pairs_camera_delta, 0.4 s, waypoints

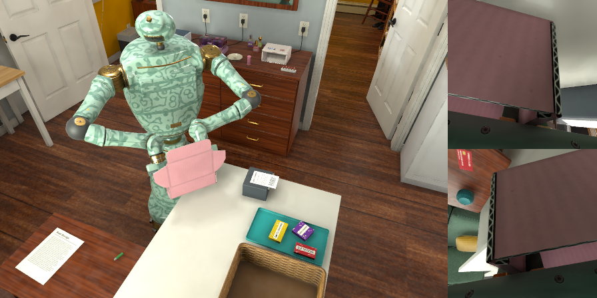R -245 169 1348, 27 96 10, 90 -29 33, 9. L -56 110 1415, 28 95 9, 90 -30 33, 9. Base. Camera 1088, -1 -75 -66

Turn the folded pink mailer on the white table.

R: position x=+1 y=+0 z=+0 rotation rx=+0.3 ry=-0.1 rz=+0.2 grip=-1 | L: position x=+1 y=+1 z=+0 rotation rx=+0.1 ry=-0.9 rz=-0.7 grip=-1 | base forward=-17 left=+85 turn_left=-8.2
